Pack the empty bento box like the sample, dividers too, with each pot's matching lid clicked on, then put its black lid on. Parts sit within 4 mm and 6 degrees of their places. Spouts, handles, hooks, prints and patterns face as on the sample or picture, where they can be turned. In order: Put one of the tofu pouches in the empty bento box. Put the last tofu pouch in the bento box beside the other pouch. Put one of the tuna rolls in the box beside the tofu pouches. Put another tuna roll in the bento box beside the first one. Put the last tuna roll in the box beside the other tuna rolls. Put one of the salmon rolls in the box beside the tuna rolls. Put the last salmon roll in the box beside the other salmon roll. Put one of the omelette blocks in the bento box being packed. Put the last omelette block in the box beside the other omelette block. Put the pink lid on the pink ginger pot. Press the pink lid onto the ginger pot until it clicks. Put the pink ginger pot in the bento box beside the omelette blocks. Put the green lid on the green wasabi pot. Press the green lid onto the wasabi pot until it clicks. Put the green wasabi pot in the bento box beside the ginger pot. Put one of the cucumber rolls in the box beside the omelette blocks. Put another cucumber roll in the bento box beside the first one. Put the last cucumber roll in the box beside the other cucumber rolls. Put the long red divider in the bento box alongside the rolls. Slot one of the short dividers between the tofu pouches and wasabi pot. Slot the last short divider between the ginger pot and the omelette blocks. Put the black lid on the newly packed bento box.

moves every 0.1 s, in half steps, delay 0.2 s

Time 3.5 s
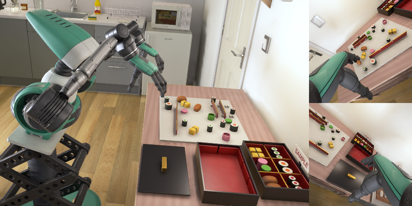C525 R500599490500600500600500496096t515488623i521606624m504606625r487607622l472604602e438592426 L502618600501600500400501505096t515512623i521394624m504394625r487393622l472396602e437614662

hold
Rm500498500
Ri498500500m500481499r500489501l500498501
Ri496500500m500456485r500458494l502476507
Ri495500500m502446462r502437467l506446496
Rm502461457r503451448l507440468
Ri498500500m502484471l505464455
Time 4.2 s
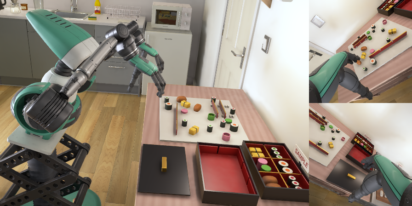C525 R500599490500600500600500496091t515488623i519605624m504582622r487588622l472596606e438592426 L502618600501600500400501505096t515512623i521394624m504394625r487393622l472396602e437614662

Rl501490466
Rm500499494l500501485
Rm500500495r500500498
R498494501r500501496l500501497 L498494501
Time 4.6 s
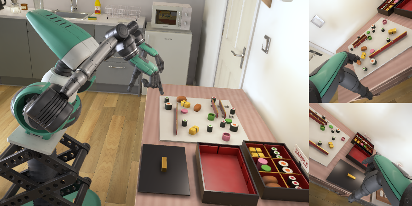C525 R500599490500600500600500496072t515488623i515605624m506544579r490539571l479538566e438592426 L502618600501600500400501505096t515512623i521394624m504394625r487393622l472396602e437614662

R496480500r500501496e512498501 L496480500e505492497
R494462501499500498500r500500498e517490503 L496462500499500498500e505480496
R494450501r500500499e516478506 L496448500e506470493
R496444500e513472509 L496444500e511466491
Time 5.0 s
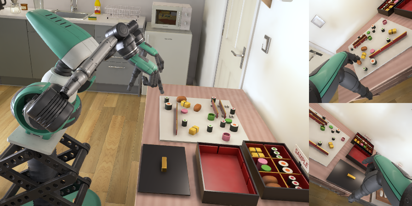C525 R500597490500600500600500496072t515488623i515606624m506544574r490540567l478539560e439592426 L501616600501600500400501505096t515512623i521394624m504394625r487393622l472396602e438614662

R497456499500500500500e505472506 L498456501502500499500e504468494
R502466499e502474504 L502466499e502470495
R502468499e499472503 L502466499e497468495
R500458500e498466505 L500460500e497464495
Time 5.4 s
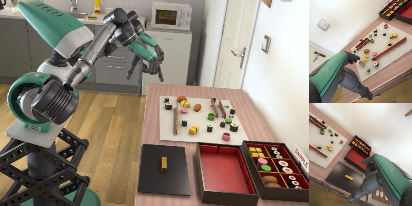C525 R499586490501600500600499496072t515488623i515606624m506544574r490540566l478539559e441586428 L501605600502600500400502505096t515512623i521394624m504394625r487393622l472396602e439607660

R498464501e497468503 L498464501e496468495
R500464500e497468503 L500464500e497468495
R503462501e497466503 L502462499e499466494
R504460500e501466506 L502462499e503468492
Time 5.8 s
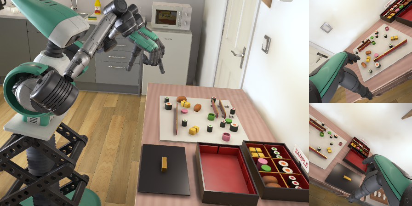C525 R499579490501600499600499496072t515488623i515606624m506544574r490540566l478539559e441579429 L501598600502600500400502504096t515512623i521394624m504394625r487393622l472396602e439600659

R502462499e501470506 L502464499501500502500e505472491
R502468499e501474506 L504466498e505474491
R504480500501500502500e502482504 L504478498e501484493
hold
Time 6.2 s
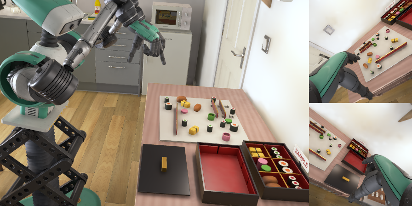C525 R500571490501600499600499496072t515488623i515606624m506544574r490540566l478539559e441572430 L501590600501600500400501505096t515512623i521394624m504394625r487393622l472396602e439593658

R502500499 L501500502
L501504502
hold
hold
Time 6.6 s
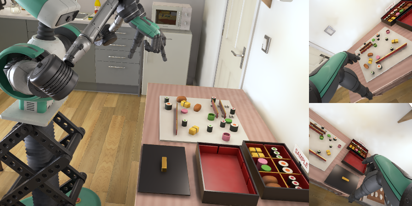C525 R500569490500600500600500496072t515488623i515606624m506544574r490540566l478539559e441570431 L502587600501600500400501504096t515512623i521394624m504394625r487393622l472396602e439591657

R498496501
B502501506
B505503517
B508505530
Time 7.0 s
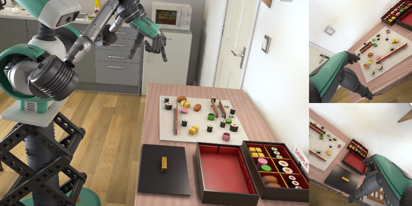C525 R500569490500600500600500496072t515488623i515606624m506544574r490540566l478539559e441570431 L502587600501600500400501504096t515512623i521394624m504394625r487393622l472396602e440591657

B511507542
B515509552
B518511561
B519512569
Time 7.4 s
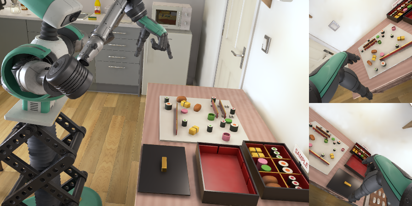C525 R507568500500600500600500504072t515488623i515606624m506544574r490540566l478539559e453570437 L500587610501600501400501497096t515512623i521394624m504394625r487393622l472396602e433591662

B520513575
B521514579
B522515580
B522515579
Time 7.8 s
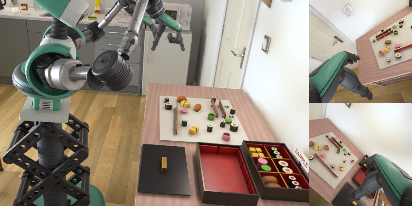C525 R521569529500600500597500523072t515488623i515606624m506544574r490540566l478539559e480570457 L492587636501600501403501477096t515512623i521394624m504394625r487393622l472396602e417591674

B521514577
B520513573
B518512566
B516510558
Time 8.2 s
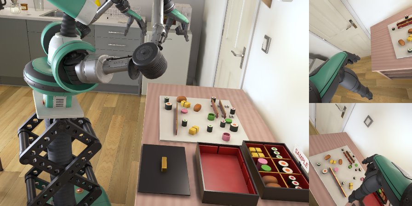C525 R528568567500600500589500545072t515488623i515606624m506544574r490540566l478539559e505570487 L476587664501600501410501455096t515512623i521394624m504394625r487393622l472396602e394591683

B513508548
B510506537
B507504525
B504502513
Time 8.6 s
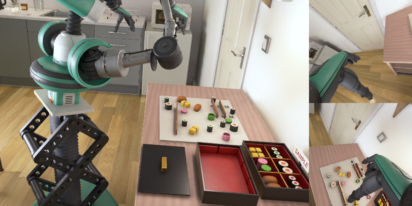C525 R528568596500600499580500560072t515488623i515606624m506544574r490540566l478539559e520570512 L460587682501600501420501441096t515512623i521394624m504394625r487393622l472396602e376591686

hold
hold
hold
hold
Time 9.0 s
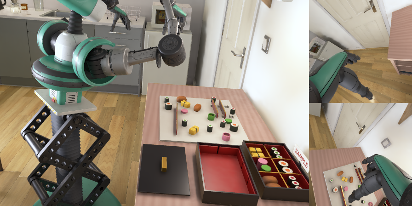C525 R528568603500600499577500564072t515488623i515606624m506544574r490540566l478539559e523570520 L455587686501600501423501437096t515512623i521394624m504394625r487393622l472396602e371591687

hold
hold
hold
hold
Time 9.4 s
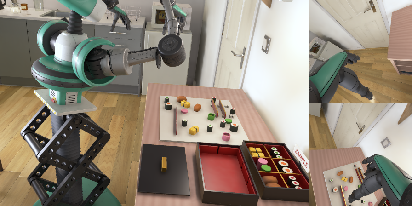C525 R528568603500600500577500563072t515488623i515606624m506544574r490540566l478539559e523570519 L455587686501600501423501437096t515512623i521394624m504394625r487393622l472396602e371591687

hold
R497502503501500502500
R495508509504500505500
R490518518508500512500
R486526526510502517500e503512497
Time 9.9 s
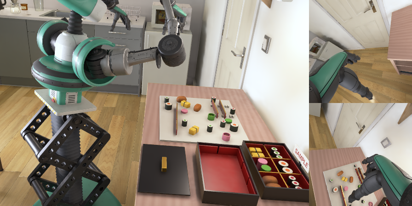C525 R527568603500600500577500563072t515488623i515606624m506544574r490540566l478539559e523570520 L455587686501600501422501437096t515512623i521394624m504394625r487393622l472396602e371591687

R481532535515504524500e502510495
R475538540518504529500e503514497
R466544546519506537500e504518494
R459552550522508547500e506526493
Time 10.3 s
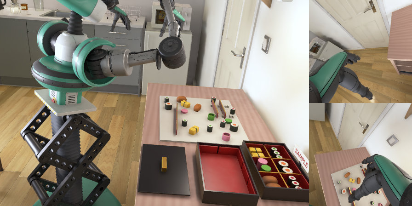C525 R524574609488599507578505563072t515488623i515606624m506544574r490540566l478539559e523572519 L455587686501600501422501437096t515512623i521394624m504394625r487393622l472396602e371592687

R452548553525512554500e505528491
R447550553523518564500e505532491
R443548553522522576500e504534489
R442542551521528585500e502534486
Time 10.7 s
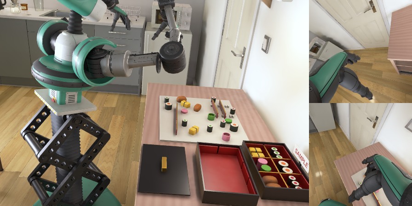C525 R515583620458588523577521560072t515488623i515606624m506544574r490540566l478539559e524577518 L455587686501600501422501437096t515512623i521394624m504394625r487393622l472396602e371591687

R445536547519534593500e501534482
R453530546512540602500e501540482
R466526542507546611500e499540483
R484528538502550620500e497542479
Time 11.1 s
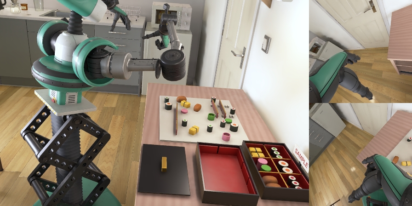C525 R501591631424547545565556551072t515488623i515606624m506544574r490540566l478539559e525584516 L455587686501600501422501437096t515512623i521394624m504394625r487393622l472396602e371592687

R505530535497554627500e495542476
R526524532495558632500e494538483
R547490535500558630500e497530493
R566432542513554624500e501520513
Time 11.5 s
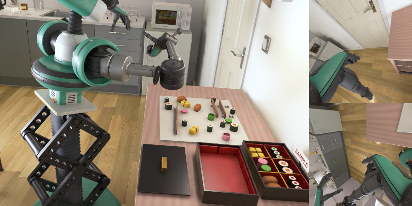C525 R498594641434482573515592536072t515488623i515606624m506544574r490540566l478539559e524592512 L455587686501600501422501437096t515512623i521394624m504394625r487393622l472396602e371591687

R582388544527550620500
R595378533532548622500
R601394519533544624500
R604420505534538625500
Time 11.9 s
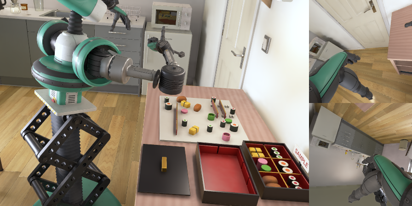C525 R513581650503445583450571549072t515488623i515606624m506544574r490540566l478539559e525597514 L455587686501600501423501437096t515512623i521394624m504394625r487393622l472396602e371591687

R601450495535536625500e503516540
R593478488533534624500e502512539
R580498483534532621500e502512537
R564522481530532618500e500514538
